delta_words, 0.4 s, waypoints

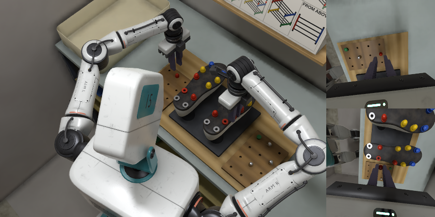R 147 1123 637, 0 100 0, 71 0 70, 16. L -50 1238 954, -1 100 0, 71 1 70, 25. Base. Camera 1344, -7 85 52, 100 8 0

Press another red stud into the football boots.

R left 26 down 18 away 9 tipaway 0 close 16 L down 36 tipaway 0 B500500500
